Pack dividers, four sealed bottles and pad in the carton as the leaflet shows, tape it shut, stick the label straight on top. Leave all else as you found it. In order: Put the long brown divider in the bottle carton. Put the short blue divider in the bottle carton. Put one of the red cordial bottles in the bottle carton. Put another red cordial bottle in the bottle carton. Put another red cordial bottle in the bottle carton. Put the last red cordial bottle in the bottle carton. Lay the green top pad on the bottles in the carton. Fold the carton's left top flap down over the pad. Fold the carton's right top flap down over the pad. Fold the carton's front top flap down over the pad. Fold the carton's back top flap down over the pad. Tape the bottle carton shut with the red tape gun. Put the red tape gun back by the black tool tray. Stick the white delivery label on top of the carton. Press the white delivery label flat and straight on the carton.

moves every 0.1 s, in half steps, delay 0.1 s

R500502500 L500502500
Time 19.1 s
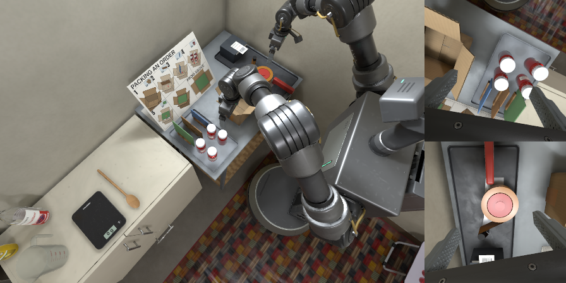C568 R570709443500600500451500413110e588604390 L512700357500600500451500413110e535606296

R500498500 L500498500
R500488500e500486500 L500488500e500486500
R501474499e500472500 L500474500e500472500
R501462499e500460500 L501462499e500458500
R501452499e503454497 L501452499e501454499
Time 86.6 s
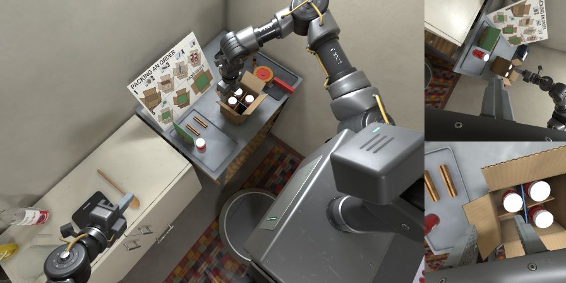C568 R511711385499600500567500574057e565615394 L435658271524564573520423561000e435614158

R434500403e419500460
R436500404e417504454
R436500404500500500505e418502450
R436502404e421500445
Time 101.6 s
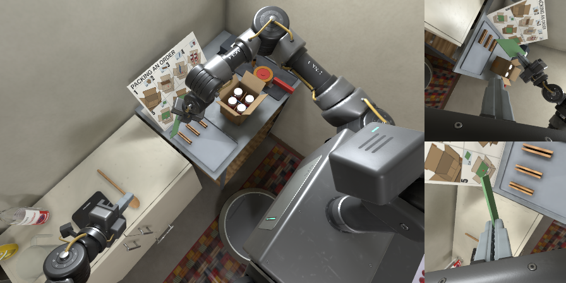C568 R462690349456588518585547478002e535614376 L435658271524564573520423561000e435614158

R503486497498518507500e498474489
hold
hold
R501502501
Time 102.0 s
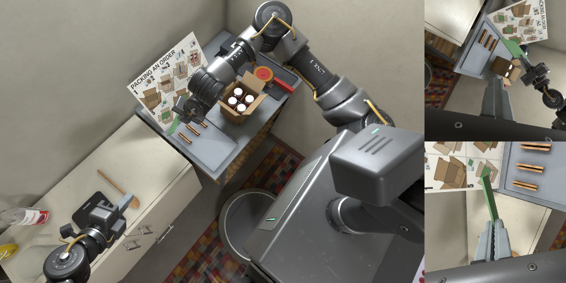C568 R462688349455587521582550471002e535610375 L435658270524564573520423561000e435615158

hold
B499500496
B498500484
B495500466
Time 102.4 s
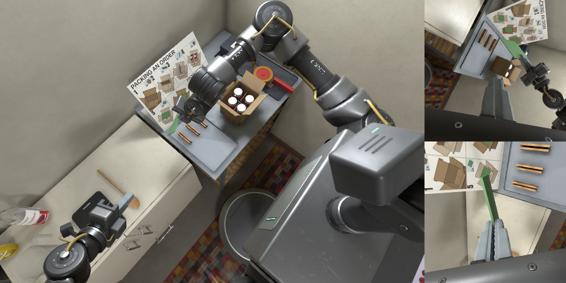C568 R463688349455587522582550471002e535610375 L435658271524564573520423561000e435615158

L503502506 B493500449
R507502507 B491500438
B490501432
L504500502 B490501431
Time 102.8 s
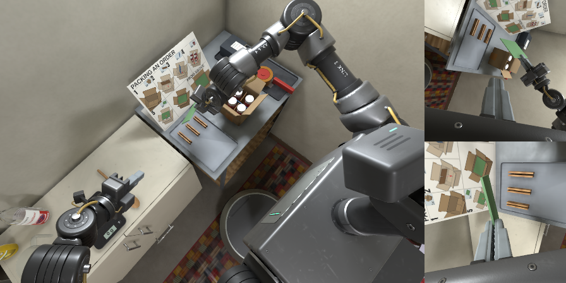C568 R482688362459587528576550459002e554610376 L442658290535564568529423557000e426614174

B491501436
B492500446
B494500461
B497500477
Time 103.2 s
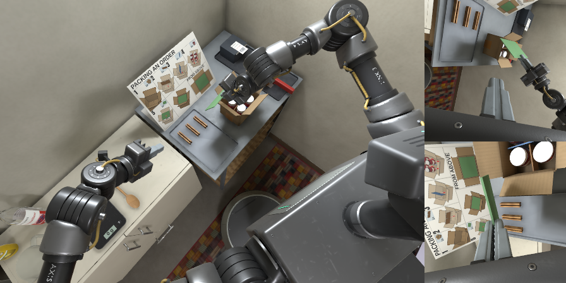C568 R508688373464587535568550446002e582610374 L455658309546564561539423551000e418614200

R496502498
R494504497 L494502497
hold
R499502499
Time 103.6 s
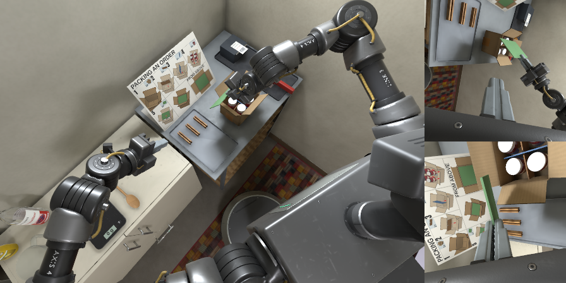C568 R511688374465587536566550444002e588611373 L457658311548564560540423550000e417615205

L503502500
hold
hold
hold
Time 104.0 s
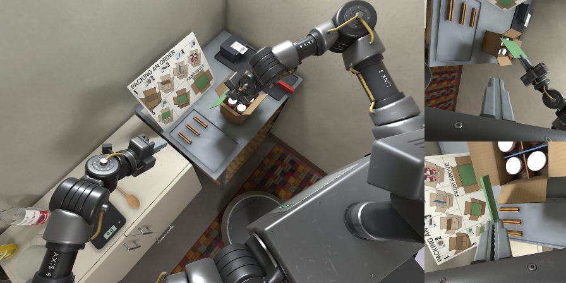C568 R511688374465587536566550444002e587611373 L457658311548564560540423550000e417615205

hold
hold
R523506516501500504500
R548512534504500507500
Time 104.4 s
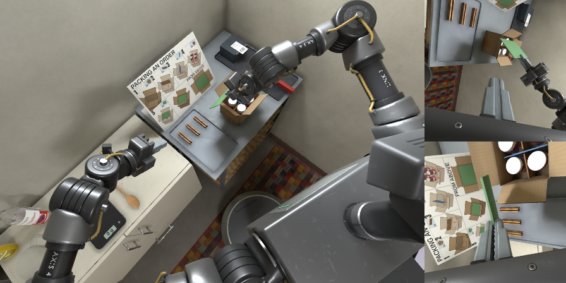C568 R512688375465586536566550445002e589611373 L456658311548564560540423550000e417615205

R569518551505500512500
R577522557505500514500
R580528557506500516500
R572536551512500519500e615552521
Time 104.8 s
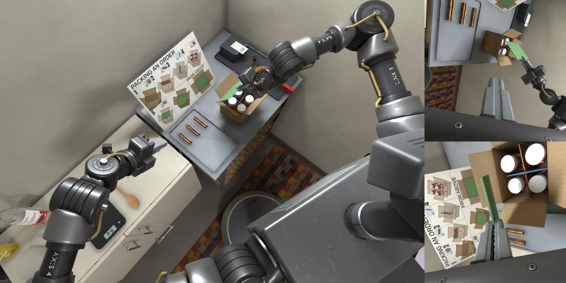C568 R524692385458582539562557446002e604616379 L457658311548564560540423550000e417615205

R550558536517500525500e601576515
R528576518522500529500
R514580506524500529500
R506572500524500526500
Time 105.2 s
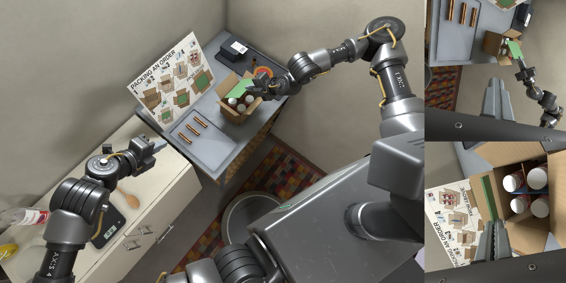C568 R534705391444566550549575456002e629637382 L457658311548564560540423550000e417615205

R503564497522500523500e575638475
R503556497518500522500e561630466
R504548499518500519500e539606466
R503542500516500518514e512582472
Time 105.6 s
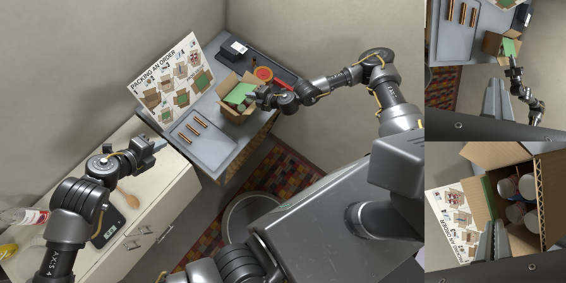C568 R535717390436551557538586466002e640662376 L457658311548564560540423550000e417615205

R499532499505500506500e496532490
R497522497492500491500e485476511
R497514494481498479500
R505512490476498474500
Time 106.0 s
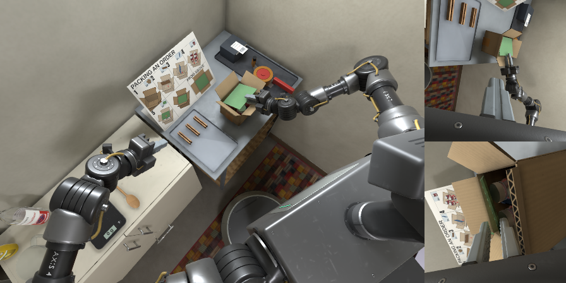C568 R535722390437555555541584464016e638661377 L457658311548564560540423550000e417614205

R513512488473500471500
R522502488474504472500
R532468490478512485503
R536436494480520499507
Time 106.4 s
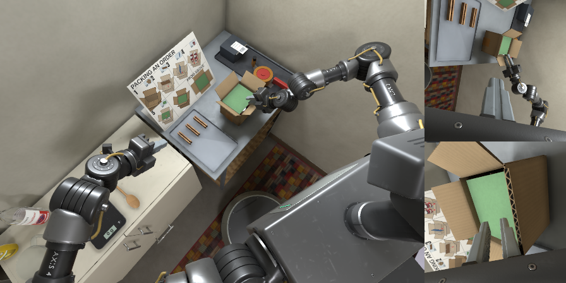C568 R538722388448572547552570451016e632653380 L457658311548564560540423550000e417614205

R532426511474534510500e501426507
R523436531470544514504
R517442542465550516500
R514446542465550516505
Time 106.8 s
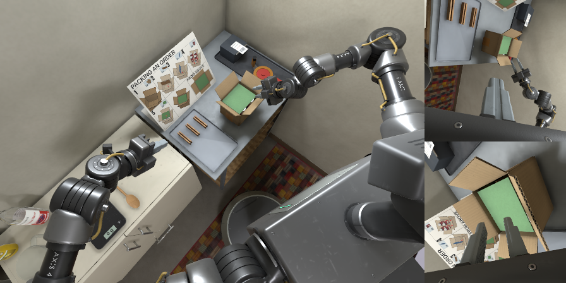C568 R544707392455577545528560425027e633637381 L457658311548564560540423550000e417615205

R515446540465550519500
R517444539465550519505
R517442539467550517500
R515442540467548517504
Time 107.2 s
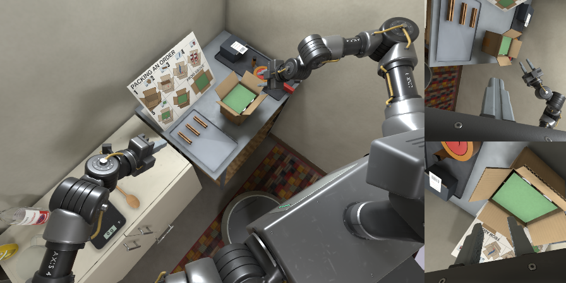C568 R547697399459581541497544410037e635631381 L457658311548564560540423550000e417615205

R515446540467548517500
R514448539467548517503e504464496
R512454530473540515500
R510466523480530511500
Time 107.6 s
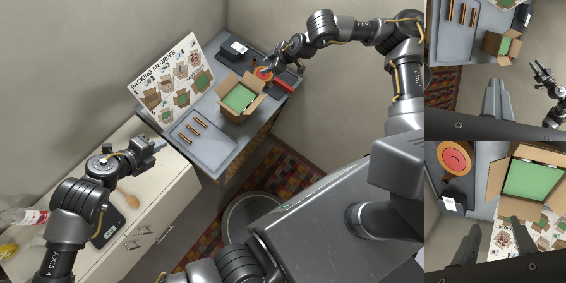C568 R550684408462586534459518411044e637623380 L457658311548564560540423550000e417614205

R507484513490516504500
R501496504497506503500
hold
R500502500
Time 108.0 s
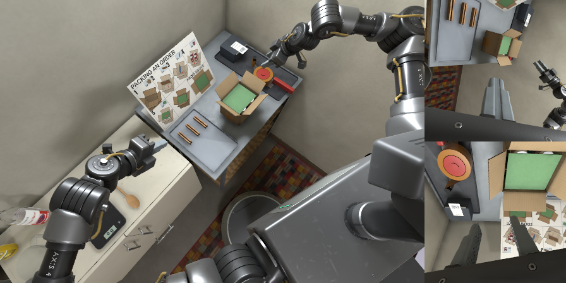C568 R551682410462587533452512413044e637622380 L457658311548564560540423550000e417614205

hold
R500506500e497502500 L500506500e500506500
R500516500e497514500 L500516500e500516500
R500532500e497530500 L500532500e500530500
R500546500e499542501 L500546500e500542500
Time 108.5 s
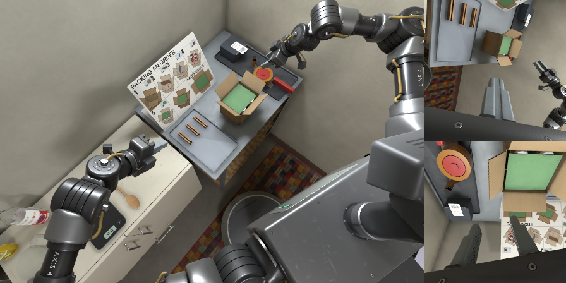C568 R551683410462586533452513413044e637623380 L457659311548564560540423550000e417616205

R500558500e499550501 L500558500e500548500
R500556500e499548501 L500556500e500548500
R500550500e499546501 L500548500e500546500
R501544499e499542501 L501542499e500542500
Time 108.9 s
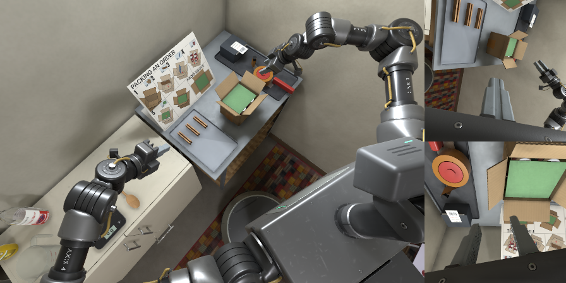C568 R551693410462587533452513413044e637632380 L457669311548564560540423550000e417625205

R501540499e499538501 L501538499e500538500
R500536500e497534500 L500538500e500536500
R500536500e497534500 L500538500e500536500
R500538500e497536500 L500538500e500536500
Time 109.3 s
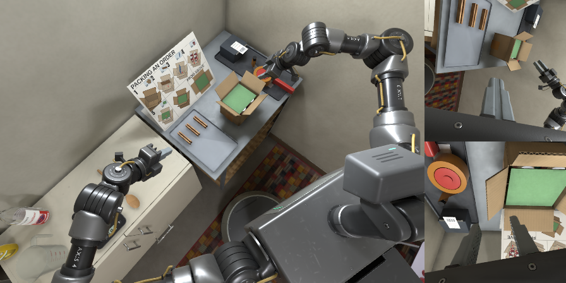C568 R551702410462586533452513413044e637642380 L457678311548564560540423550000e417635205

R500540500e500538500 L500538500e500536500
R500538500e499536499 L500538500e500536500
R501534499e499534499 L500534500e501536499
R501526499e499528499 L500526500e501532499
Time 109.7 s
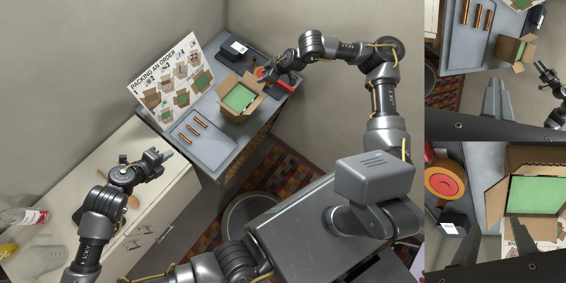C568 R551709410462586533452513413044e637648380 L457685311548564560540423550000e417641205

Re497516500
hold
hold
L501504499
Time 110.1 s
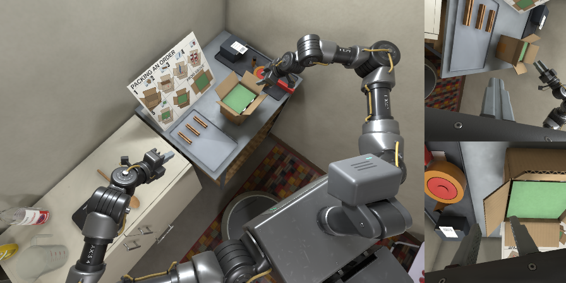C568 R551712410462586533452513413044e637652380 L457688311548564560540423550000e417645205

hold
R500504500500500500497
R500504506493508498500 L514512515501502499500
R500504511483522497495e470476500 L535524538504506496500
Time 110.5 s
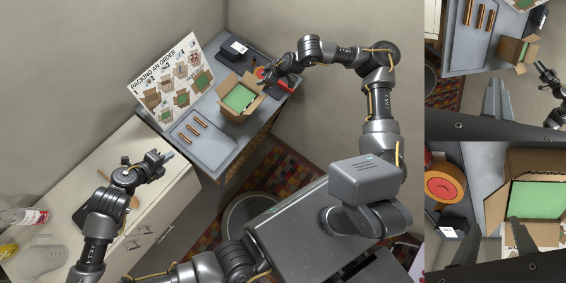C568 R551712410463587533452512413041e637652380 L457688311548564560540423550000e417645205

R498518518477530496497e460476501 L556538563506508495500
R496542520476534495500 L565544576506510492500
R498558513480526496500 L572546581506512492500
R497562503 L575546581509512492500
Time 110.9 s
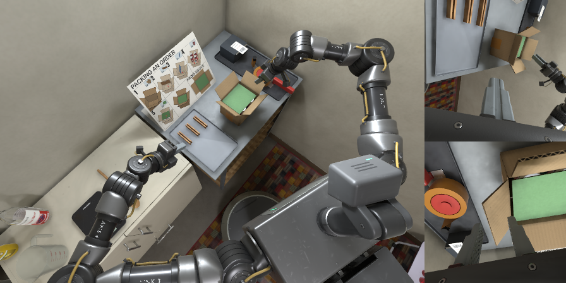C568 R550719413472593526434501425038e628651381 L470696326556559559540419544000e415644224

R499544496 L576548582509512492500e506514615
R500522494 L575548581509512492500
L573546579509510492500
L573548579509510492500
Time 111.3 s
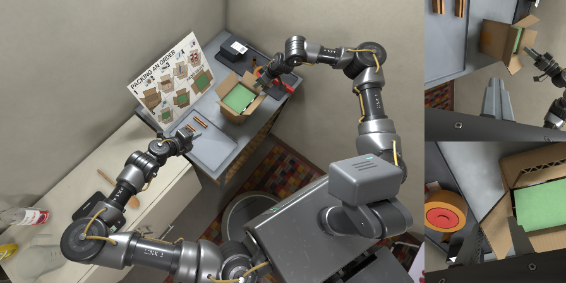C568 R550724412472593525433500426038e628654381 L483704340563554557539416537000e417646241

L572548581509510492500e529542604
L572546581509512492500e536544603
L573548579507510493500e543548602
L572550578506508495500e549550597
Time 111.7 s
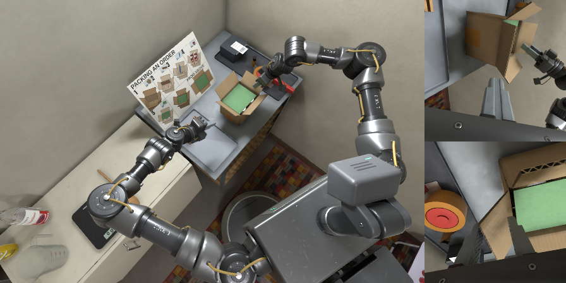C568 R550724412472593525433500426038e628654381 L499715358571546554536411529000e424657268

L564550569504504496500
L549544556
L530528535
L512514513
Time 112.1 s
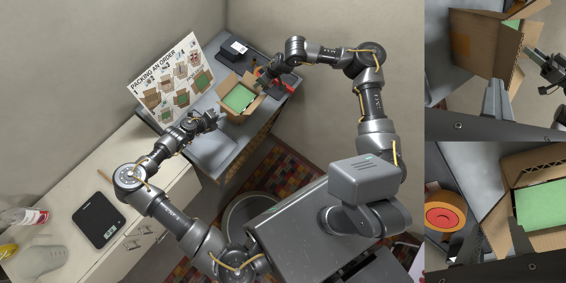C568 R550724412472593525433500426038e628654381 L509723369573544553535410526000e431664280

hold
hold
L500502500
R497500500 L503500503
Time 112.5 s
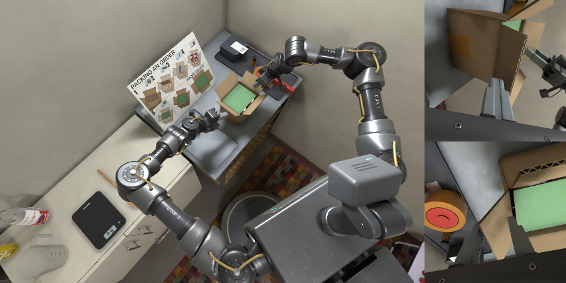C568 R550724412472593525433500426038e628654381 L510723370572544553535410526000e433666282

R488486487 L512486513
R476470474 L522474523
R466466461e468454495 L530470532
R462474456e462458494 L534478537
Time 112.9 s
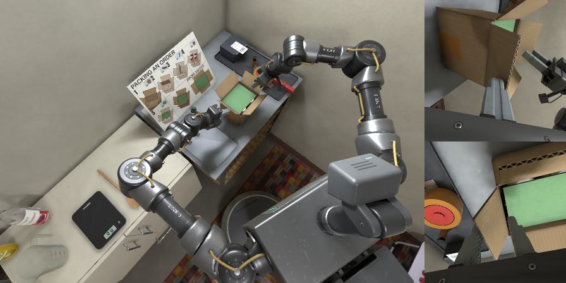C568 R546719408472593525433500426038e624650381 L514719374572544553535410526000e436664285

R461484455e461472496 L542488545
R465498459e465488497 L543504550
R467510465e466498499 L539520543
R469516466 L530530532
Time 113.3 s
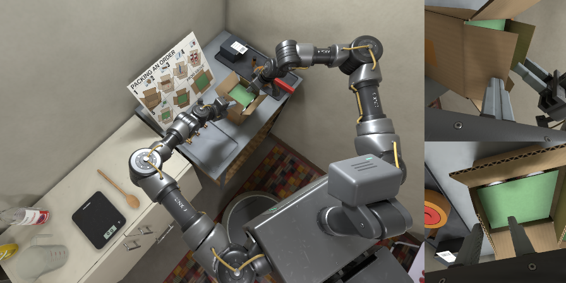C568 R539717401472593525433500426038e619646380 L521719383572544553535410526000e442664292

R472524466 L522534523
R473532471 L516536518
R478538477 L512532510
R484542482 L510528507
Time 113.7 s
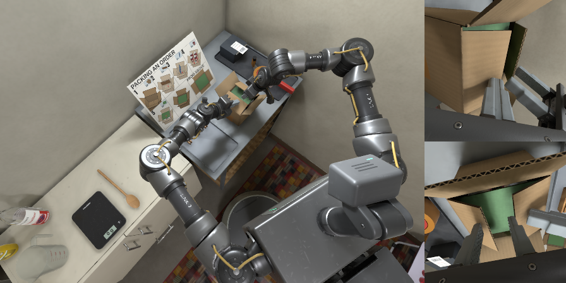C568 R534722395472593526433501426039e613648380 L525724387572544553535410526000e448669297

R491542487 L507522505500502500500
R495538491
R495530494
R496526496
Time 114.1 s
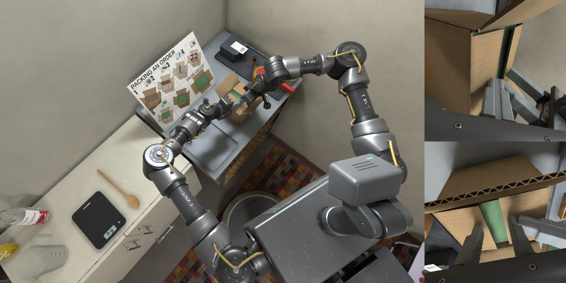C568 R532728393472592526433500426037e610652381 L526728388573544553536410526000e449671298

L501500501
hold
hold
R496514496 L479480495
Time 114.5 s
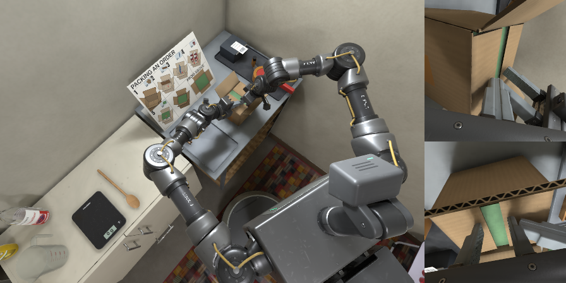C568 R532730393472592526433500426037e610654381 L526728388573544553536410526000e449672298

R497516494 L454460488
L425454493
L411460501e467466473
R497512497 L402466518
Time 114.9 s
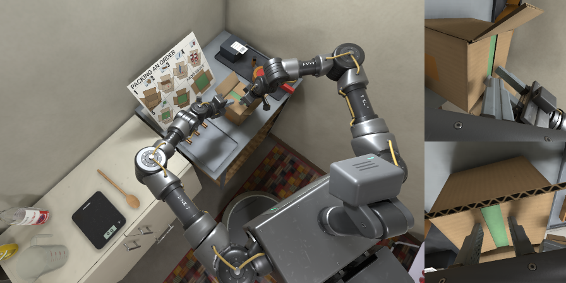C568 R532730392472592526433501426038e610654381 L516720386573544553536410526000e444667294

L405480530
L416504551
L435524568
L470536580
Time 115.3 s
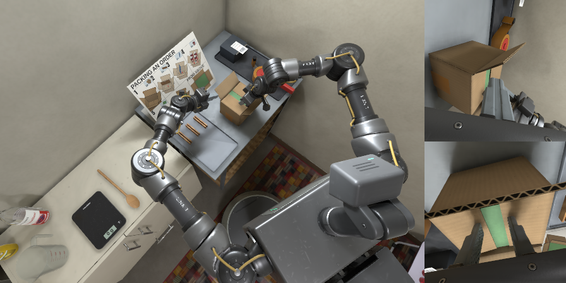C568 R532730392472592526433501426038e610654381 L498717394573544553536410526000e443665293

L503538579
L532530563
L541518541
L539496513
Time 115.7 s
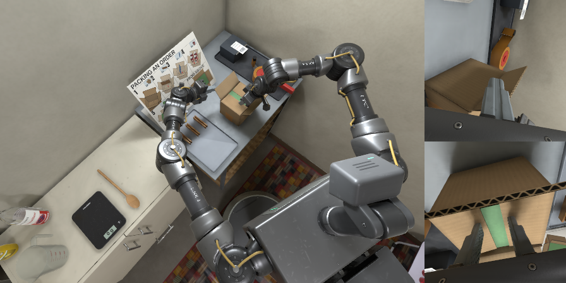C568 R532730392472593526433500426038e610654381 L499723408573544552536410526000e458675304

L532478487
L529468473
L535472467
L538484465
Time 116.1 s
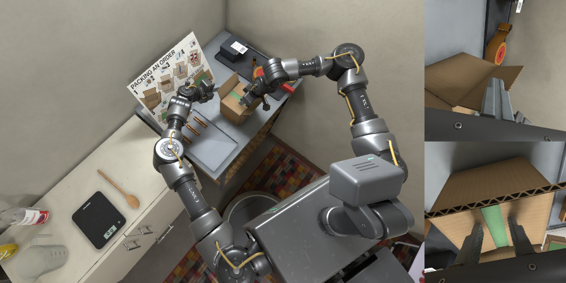C568 R532730392472593526433501426038e610654381 L506719405573544553535410526000e457671304

L538492465
L537504466
L534516469e488496492
L532526470e493502498
